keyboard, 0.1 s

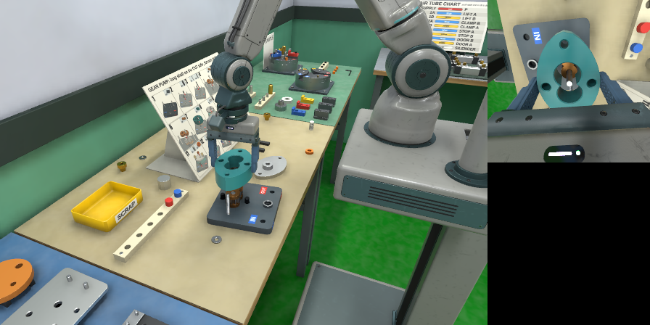R -26 420 679, 0 100 0, -97 0 26, 89. Base. Camera 550, 0 52 85, 100 0 0

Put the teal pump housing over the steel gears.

> f2 x10
